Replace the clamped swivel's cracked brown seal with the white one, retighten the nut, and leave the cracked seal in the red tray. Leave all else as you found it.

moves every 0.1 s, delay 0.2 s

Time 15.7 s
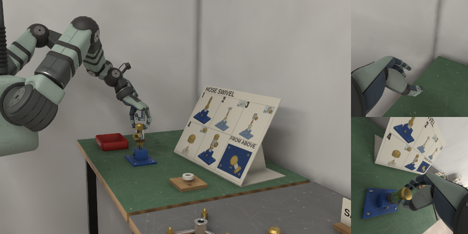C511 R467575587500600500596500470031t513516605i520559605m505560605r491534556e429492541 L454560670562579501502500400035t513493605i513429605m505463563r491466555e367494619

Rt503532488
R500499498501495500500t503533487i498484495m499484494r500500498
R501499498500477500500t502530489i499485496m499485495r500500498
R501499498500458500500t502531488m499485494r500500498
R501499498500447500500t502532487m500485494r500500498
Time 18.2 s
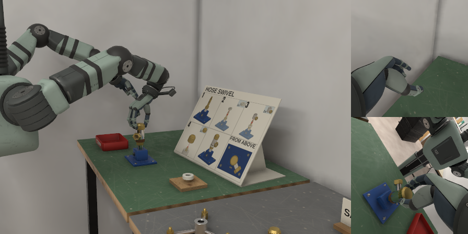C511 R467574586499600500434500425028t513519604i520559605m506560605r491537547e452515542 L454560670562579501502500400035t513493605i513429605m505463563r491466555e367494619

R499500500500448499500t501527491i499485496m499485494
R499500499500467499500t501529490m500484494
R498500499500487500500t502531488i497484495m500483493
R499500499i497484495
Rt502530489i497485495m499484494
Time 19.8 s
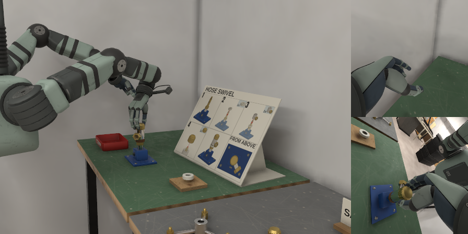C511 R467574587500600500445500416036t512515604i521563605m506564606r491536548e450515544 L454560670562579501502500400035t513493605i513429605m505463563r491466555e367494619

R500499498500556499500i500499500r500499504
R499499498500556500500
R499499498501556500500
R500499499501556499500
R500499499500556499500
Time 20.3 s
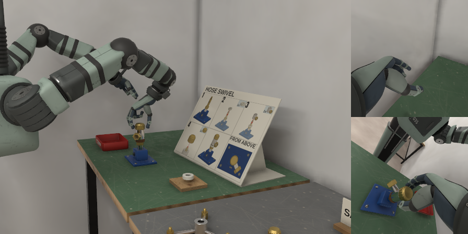C511 R467574586500600499401500516041t512513604i520566606m506566606r491534555e461504521 L454560670562579501502500400035t513493605i513429605m505463563r491466555e366494619

R499499500500556500500e503486460
R499499500501556500500
R500499500501556499500
R500499500500555499500
R499499500500556499500
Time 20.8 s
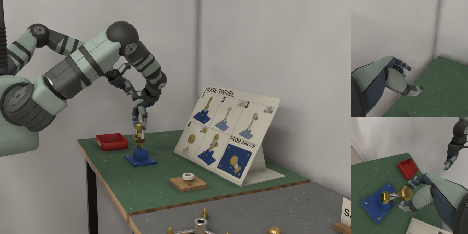C511 R467574586499600500455500589041t512513604i520566606m506566606r491534555e462496503 L454560670562579501502500400035t513493605i513429605m505463563r491466555e367494619

R498499500500556499500
R499499501501556499500
R499499501501556500500
R499499501501556500500
R500499500500557499500e465503554
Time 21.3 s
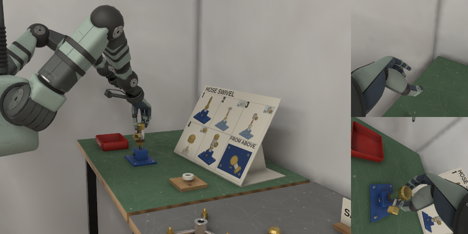C511 R467575586500600500562500578041t512513604i520566606m506566606r491534555e447484513 L454560670562579501502500400035t513493605i513429605m505463563r491466555e367494619

R500499500500557499500
R499500499500556500500
R499500499500553500500
R499500499501534500500
hold
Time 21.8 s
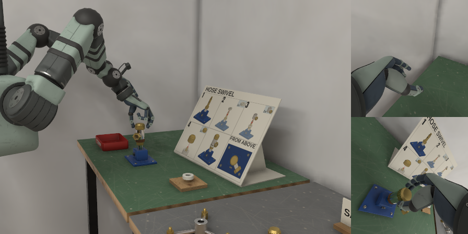C511 R467574587500600500599500487041t512513604i520566606m506566606r491534555e431491539 L454560670562579501502500400035t513493605i513429605m505463563r491466555e367494619

R500499497500502500500
hold
hold
hold
hold
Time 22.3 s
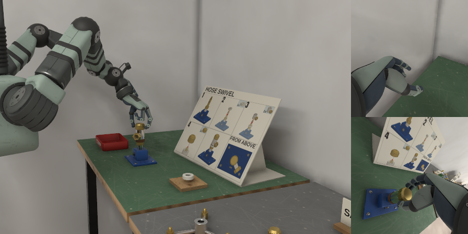C511 R467574586500600500594500466041t512513604i520566606m506566606r491534555e429492541 L454560670562579501502500400035t513493605i513429605m505463563r491466555e367494619

hold
R500499499
hold
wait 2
R500500499500499500500t500504500i500496500m500496500
R500500498500498500500t500505500i500495500m500494500
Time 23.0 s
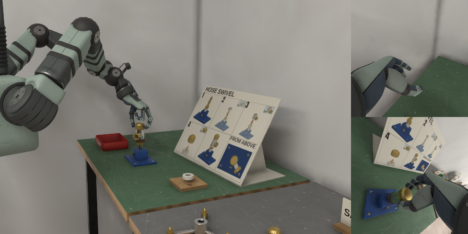C511 R467574587500600500594500467041t512513604i520566606m506566606r491534555e429492541 L454560670562579501502500400035t513493605i513429605m505463563r491466555e367494619

Rt500505500i500495500m500494500
R500499498500499500500t500499500i500494500m500494500
R500499499500498499500t500504499i500498499m500498499
Rt501514497i499494498m499494497r500500498
R499499499501498500500t502524494i499492498m499491496
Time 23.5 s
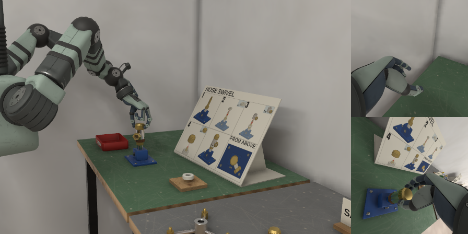C511 R467574587500600500595500469033t513515605i520559606m506560606r491534555e430492541 L454560670562579501502500400035t513493605i513429605m505463563r491466555e367494619

R500499498501495500500t502524493i499490497m499490496r500500497
R501499498500477500500t501521495i499491498m500490497
R501499498500457500500t500516497i499492499m500492498r500500498
R501499497500446501500t500519495m501491497r500500498
R501499497500444501500t500522494i499491498m500490497r500500498
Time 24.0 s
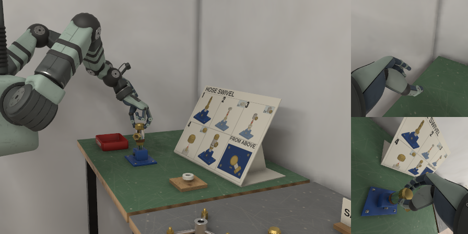C511 R467574587500600500600500503029t514517604i520558605m504559605r491534552e433487533 L454560670562579501502500400035t513493605i513429605m505463563r491466555e367494619

R501499497500444500500t499524493i499490497m500489496r500500498e540498448
R502500497500444500500r500501498
R502500497500444500500r500501498
R503500497501443500500r500501498
R503500498501443500500
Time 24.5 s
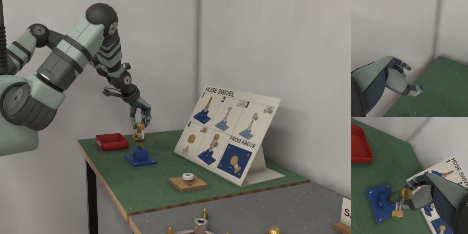C511 R466574587500600499548501587028t515518604i521558605m505559605r491534549e452487507 L454560670562579501502500400035t513493605i513429605m505463563r491466555e367494619

R503500498500443500500
R503500498500443500500t497524492r500501499
R503500499500443500500
R503500499501443500500
R503500500501443500500t496522493i498488497
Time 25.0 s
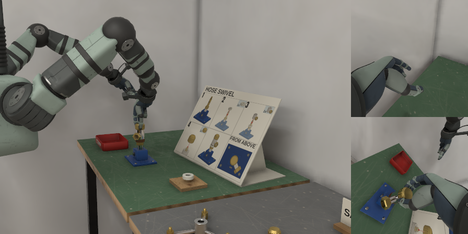C511 R467574587500600500449500586028t515518604i521559605m505559605r491536547e462496505 L454560670562579501502500400035t513493605i513429605m505463563r491466555e367494619

R502500500500443500500
R501500500500443500500
R501500500500443500500
R501499500500442500500
R500499500500442500500
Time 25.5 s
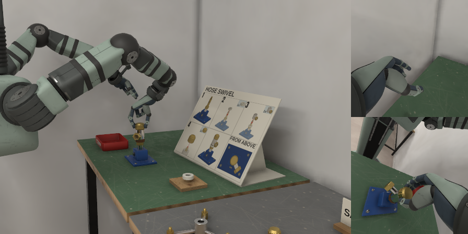C511 R467574586499600500400499510028t513519604i521560605m505560605r491536547e461505522 L454560670562579501502500400035t513493605i513429605m505463563r491466555e367494619

R500499500500443499500e479521538
R499499500501443499500
R499499500500443500500t500520494m501486495
R499499499500444500500
R499499499500448500500
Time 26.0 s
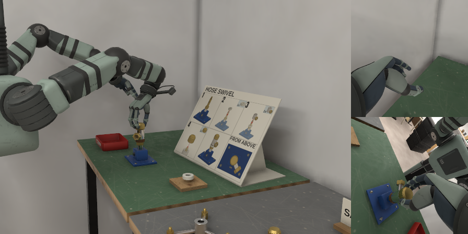C511 R468574586500600500450500413028t511519604i521559605m505561605r491536547e450515544 L454560670562579501502500400035t513493605i513429605m505463563r491466555e367494619

R499499499500466500500
hold
hold
Rt502522494i497488497m499487496
R499499498
